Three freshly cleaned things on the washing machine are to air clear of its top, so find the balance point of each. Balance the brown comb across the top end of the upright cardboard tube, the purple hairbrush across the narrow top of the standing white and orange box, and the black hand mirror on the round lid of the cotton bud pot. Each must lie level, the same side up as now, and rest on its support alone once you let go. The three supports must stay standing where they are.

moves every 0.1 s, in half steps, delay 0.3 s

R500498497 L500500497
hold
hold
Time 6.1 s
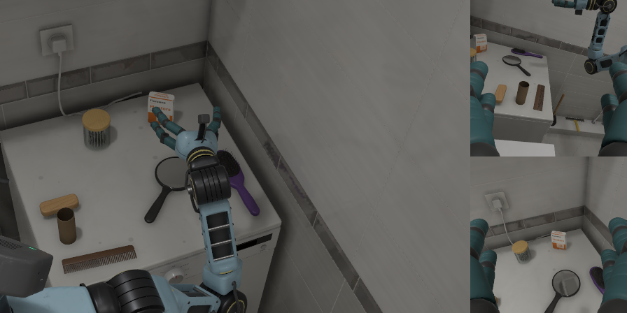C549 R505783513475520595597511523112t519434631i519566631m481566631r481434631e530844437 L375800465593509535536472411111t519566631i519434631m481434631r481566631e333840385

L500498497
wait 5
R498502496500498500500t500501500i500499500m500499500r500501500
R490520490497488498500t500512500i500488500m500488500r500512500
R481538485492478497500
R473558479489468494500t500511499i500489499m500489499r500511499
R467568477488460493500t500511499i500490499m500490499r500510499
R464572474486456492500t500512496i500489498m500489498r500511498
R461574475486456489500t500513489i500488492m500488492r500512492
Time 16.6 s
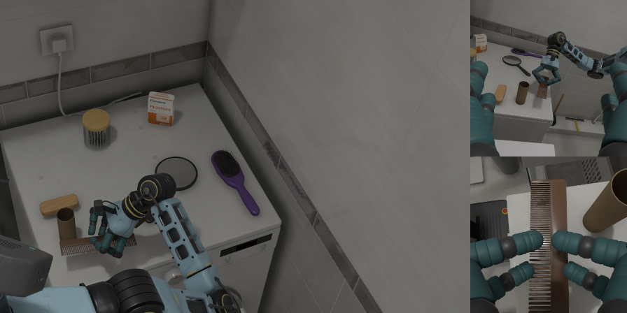C549 R457860484436575482473500596002t519490605i519508603m481521610r481478610e528848432 L375800465593509535536472411111t519566631i519434631m481434631r481566631e333840385

R429424549500540503500t500499500i500503503m500483489r500517489
R414466562500542503500t500496502i500507505m500487493r500513493
R416514562500540503500t500494503i500510506m500493496r500507496
R435556548500534503500
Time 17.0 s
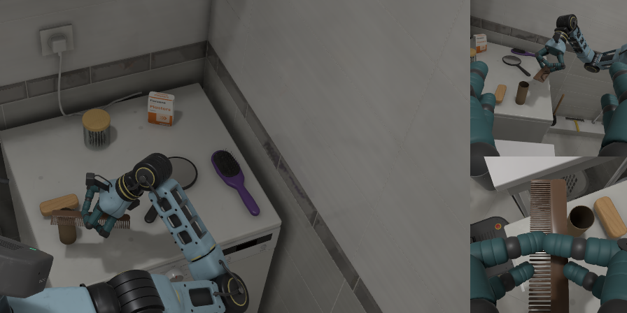C549 R452840488434575497495500600000t519492605i519503601m481521610r481478610e531842440 L376800465593509535536472411111t519566631i519434631m481434631r481566631e333840385

R457578530502524501500t500502499i500498499m500486492r500514492e478530486
R479576511502514501500t500508494i500489491m500479485r500521485e490530474
R492558504t500511491i500485486m500475479r500525479e496522476
R498534499t500508494i500489491m500476480r500525480
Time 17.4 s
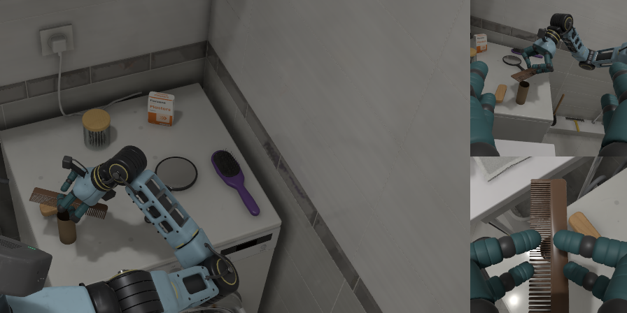C549 R438843498434574511517501599009t519486607i519512606m481521610r481478610e525840449 L375800465593509535536472411111t519566631i519434631m481434631r481566631e333840385

Rt500503496i500496498m500477482r500523482
Rt500500499i500501502m500481487r500519487
Rt500497501i500505504m500485491r500515491
Rt500494503i500509506m500491495r500510495
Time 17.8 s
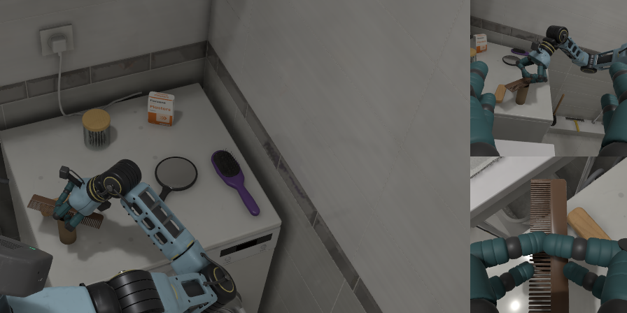C549 R437852499434574514521500598000t519493604i519503600m481521610r481478610e524844445 L375800465593509535536472411111t519566631i519434631m481434631r481566631e333840385

Rt500493503i500510506m500495497r500506497
R501502498t500498501i500503502m500489494r500511494
R503506500t500505496i500493494m500482488r500518488
R503510500t500511492i500485487m500476481r500524481
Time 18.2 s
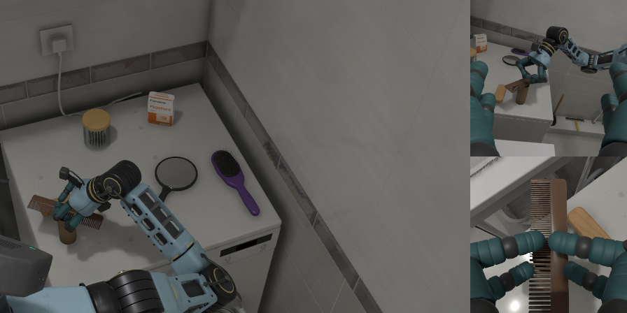C549 R437853499434574514521500598005t519488606i519509605m481522610r481478610e524844445 L375800465593509535536472411111t519566631i519434631m481434631r481566631e333840385

R501508498t500510492i500486488m500475479r500525479
R500506497t500506495i500493496m500476480r500524480
R500504497t500503496i500497499m500477482r500523482
Rt500498499i500503502m500482487r500519487
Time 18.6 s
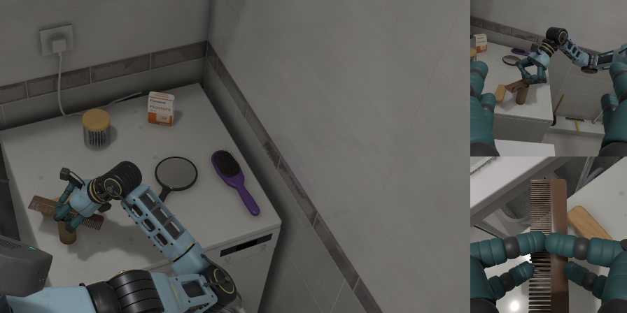C549 R437854499434574514521500598000t519492604i519503600m481521610r481478610e525844444 L375800465593509535536472411111t519566631i519434631m481434631r481566631e333840385

Rt500488504i500514508m500493496r500507496
Rt500482506i500523510m500504500r500496500
Rt500483506i500522508m500506501r500494501
Rt500490503i500514504m500507501r500493501
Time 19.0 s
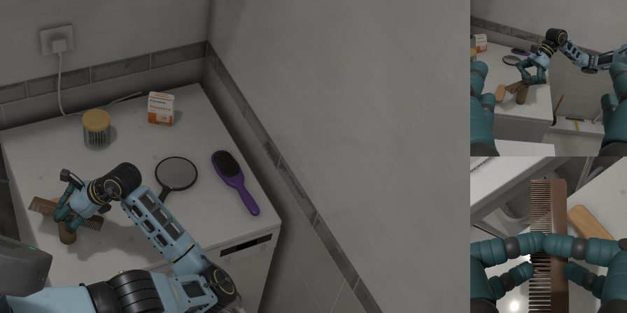C549 R437855499434574514521500598000t519490605i519505601m481521610r481478610e525844444 L375800465593509535536472411111t519566631i519434631m481434631r481566631e333840385

Rm500504501r500496501
Rt500499500r500499500
Ri500501500
Rt500500501
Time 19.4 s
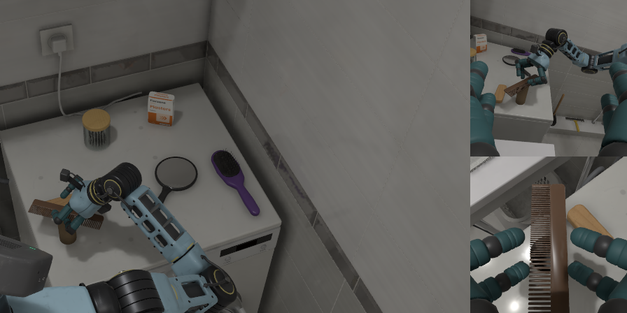C549 R437855499434574514521500598037t519473611i519526611m481527611r481473611e525844444 L375800465593509535536472411111t519566631i519434631m481434631r481566631e333840385

Rt500500501
Rt500501500
Rt500500499
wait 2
R506474499
R516452505
R545440520502508501500
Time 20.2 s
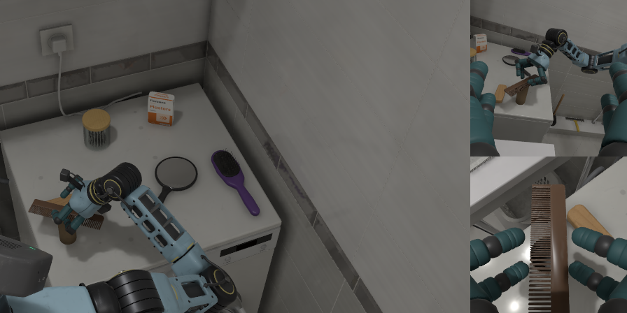C549 R437855499434574514521500598037t519473611i519527611m481527611r481473611e525844444 L375800465593509535536472411111t519566631i519434631m481434631r481566631e333840385

R576446536502518504500e526482493
R603460547502526504500e533488475
R616474553502528504500e531496466
R621486556502530504500e527498465
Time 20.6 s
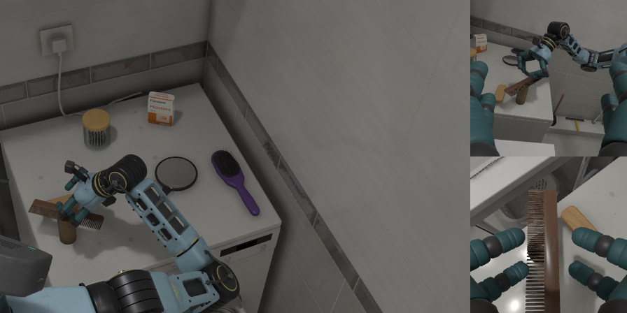C549 R439849500434574515522500598037t519473611i519527611m481527611r481473611e526842445 L375800465593509535536472411111t519566631i519434631m481434631r481566631e333840385

R622492558502530504500e523502467
R622494558503532505500e517502472
R622494558505532504500e513502477
R622494558505532504500e510498485
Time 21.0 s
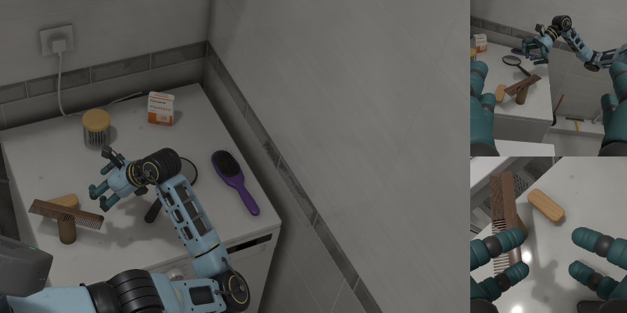C549 R458843510435572525537500593037t519473611i519527611m481527611r481473611e531841440 L375800465593509535536472411111t519566631i519434631m481434631r481566631e333840385

R622494558503532502500e509496492
R622496558503532502500
R622494558505530504500
R621494556505530504500
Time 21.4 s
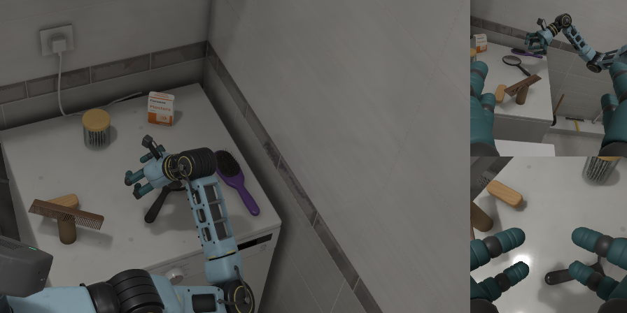C549 R478842520438569538553500585037t519473611i519527611m481527611r481473611e534841436 L375800465593509535536472411111t519566631i519434631m481434631r481566631e333840385

R615494554505530504500
R600494548504526501500
R580496537503518500500
R550498521503512500500
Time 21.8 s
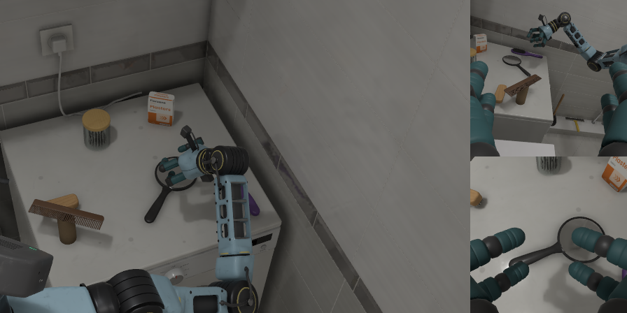C549 R502841532445566551568500573037t519473611i519527611m481527611r481473611e536840436 L375800465593509535536472411111t519566631i519434631m481434631r481566631e333840385

hold
hold
R501498498
hold
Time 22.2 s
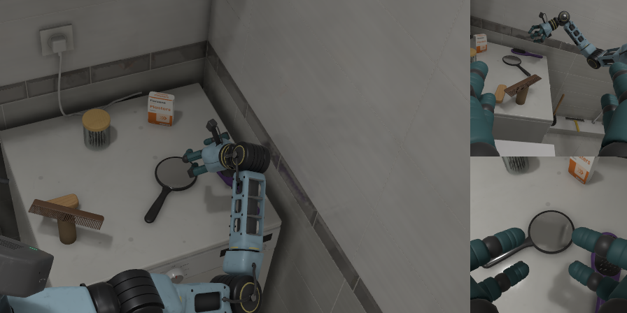C549 R515840539449565557575500566037t519473611i519527611m481527611r481473611e537837438 L376800465593509535536472411111t519566631i519434631m481434631r481566631e333840385

hold
R500504497e493508505 L500504497
R498516496e495520503 L500516497e502516501
R498534496e496536505 L498534496e500534500
R498550499e499548502 L498552496e501548498
